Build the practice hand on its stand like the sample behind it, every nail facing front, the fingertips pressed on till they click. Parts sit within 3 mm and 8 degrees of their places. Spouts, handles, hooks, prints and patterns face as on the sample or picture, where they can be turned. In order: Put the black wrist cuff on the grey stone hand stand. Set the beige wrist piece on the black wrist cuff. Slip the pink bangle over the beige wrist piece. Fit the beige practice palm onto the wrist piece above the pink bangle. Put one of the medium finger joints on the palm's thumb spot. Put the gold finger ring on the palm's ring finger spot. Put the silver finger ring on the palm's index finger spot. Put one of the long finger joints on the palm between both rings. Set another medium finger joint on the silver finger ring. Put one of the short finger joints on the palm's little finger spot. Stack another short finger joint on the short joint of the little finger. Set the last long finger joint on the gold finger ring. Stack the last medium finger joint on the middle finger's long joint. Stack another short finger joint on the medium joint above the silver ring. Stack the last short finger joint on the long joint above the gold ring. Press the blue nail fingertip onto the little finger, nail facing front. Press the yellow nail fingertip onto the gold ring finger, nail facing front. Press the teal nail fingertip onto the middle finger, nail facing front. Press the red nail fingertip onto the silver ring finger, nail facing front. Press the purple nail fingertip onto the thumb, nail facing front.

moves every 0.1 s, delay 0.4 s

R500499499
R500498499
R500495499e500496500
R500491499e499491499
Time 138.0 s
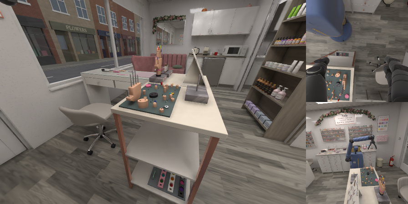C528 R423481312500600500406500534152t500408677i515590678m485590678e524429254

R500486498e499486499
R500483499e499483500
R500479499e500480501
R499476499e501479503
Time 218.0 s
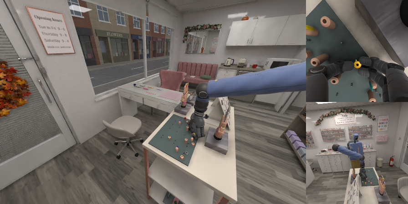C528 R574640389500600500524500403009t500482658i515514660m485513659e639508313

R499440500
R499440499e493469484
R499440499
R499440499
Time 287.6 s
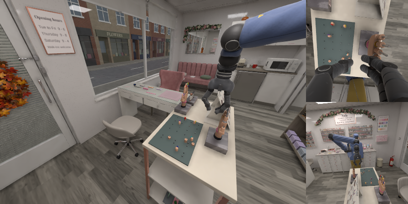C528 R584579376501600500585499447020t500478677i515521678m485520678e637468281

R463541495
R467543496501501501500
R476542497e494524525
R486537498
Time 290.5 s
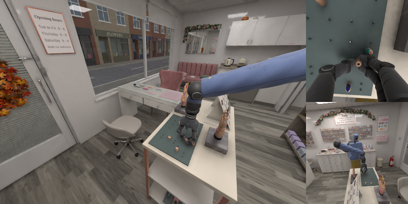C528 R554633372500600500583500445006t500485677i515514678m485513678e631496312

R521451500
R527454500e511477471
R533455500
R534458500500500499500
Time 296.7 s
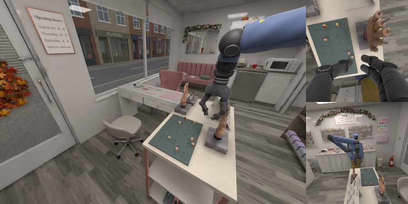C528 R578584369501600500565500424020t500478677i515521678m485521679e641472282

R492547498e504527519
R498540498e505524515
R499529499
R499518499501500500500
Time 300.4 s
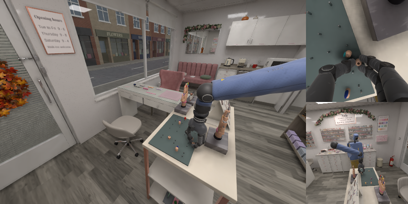C528 R564633366500600500554500416006t500485677i515515678m485513678e641498306

R525451501499501500500e508480471
R526450501499502500500e507480471
R526451501
R527451501
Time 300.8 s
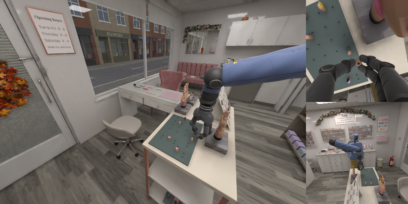C528 R570613367500600501553501415006t500485677i515515678m485513678e643488296

R527452501500501499500
R527452501500502499500e499481477
R526452501e496480479
R525455501499501499500e489475479
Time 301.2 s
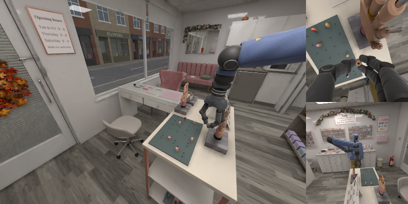C528 R581593367499600500551501414006t500485677i515515678m485513678e646479284

R523463501e485474481
R520473501500501499500e489481486
R515491501e498495494
R511507500
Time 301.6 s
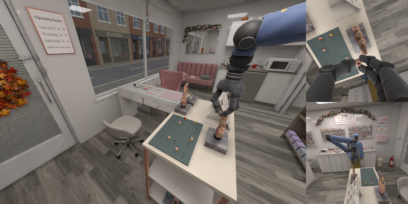C528 R594571368499600500550500413006t500485677i515515678m485513678e645468270

R505515500
R500514500
R497509499
R497504499
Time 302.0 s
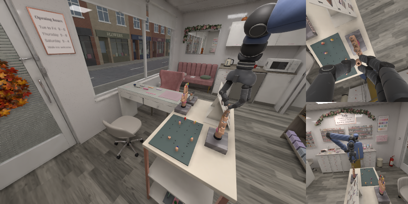C528 R601565369500600500549500413006t500485677i515515678m485513678e643463266

R498501499500500500500
R499500499
hold
hold
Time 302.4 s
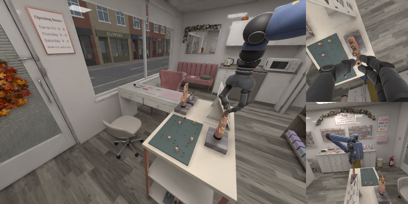C528 R602571368500600500549500413006t500485677i515515678m485513678e644466267

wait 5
R498500500
R498502500t500503499i500497499m500498500
R498503500
R498504500
R498504499
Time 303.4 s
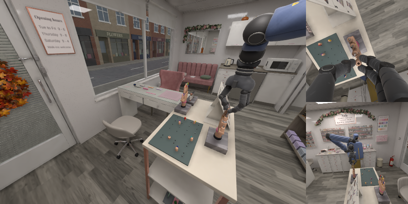C528 R602571368500600500549500413006t500485677i515515678m485513678e645466268

R498504499
R499503499
hold
hold
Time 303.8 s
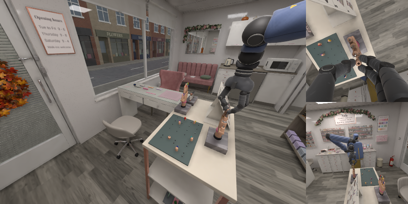C528 R602573369500600500549500413006t500485677i515515678m485514679e645467268

hold
R498505499
R498510499
R499512499
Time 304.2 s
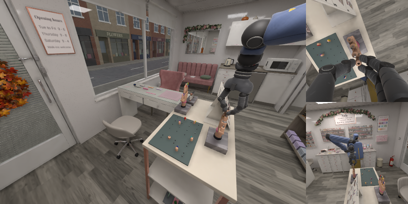C528 R602575369500600500549500413006t500485677i515515678m485514679e646468269

R499508500t500502499i500498499
R499504499t500501500i500499500m500499500
R498501499t500499500i500501500m500501500
Rt500498500i500502500m500502500
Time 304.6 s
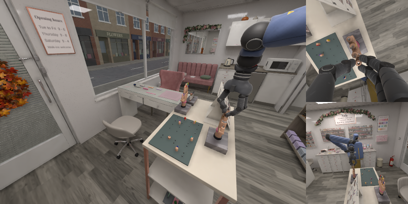C528 R602577369500600500549500413006t500485677i515515678m485514679e646469270

Rt500497500i500504500m500504500
Rt500496500i500505500m500505500
Rt500496500i500503500
Ri500501500m500502500
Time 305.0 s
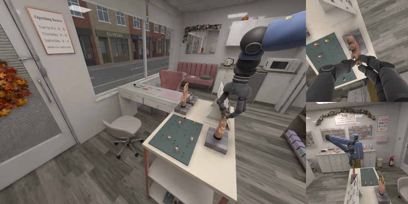C528 R602580369500600500549500413007t500485677i515515678m485514679e647470270

R499497499m500501499
R499486499e496494497
R498473499e492488494
R494463500e488484494
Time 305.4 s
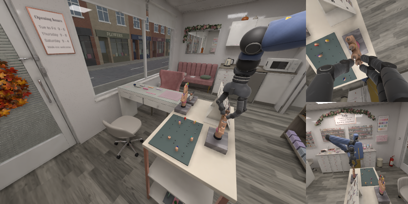C528 R602580369500600500549500413017t500480677i515520678m485519679e647470270

R489464501e487486498
R477481503e486492507
R464502505t500499500i500501500m500501500e488500518
R456522507e490508527
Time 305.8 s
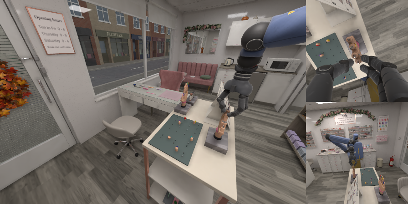C528 R602575369500600500549500413017t500479677i515520678m485519678e645467268

R455531508e492512531
R454536506e492516533
R454536506e491517534
R454536505e489518535
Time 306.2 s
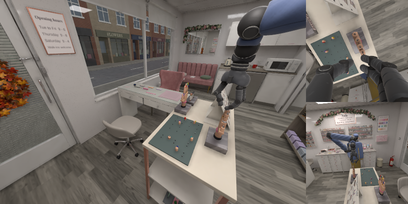C528 R594567370500600500549500413018t500479677i515520678m485520678e640463271

R454536506e487518535
R454537506e484519536
R454537506e482520536
R454536506e480521536
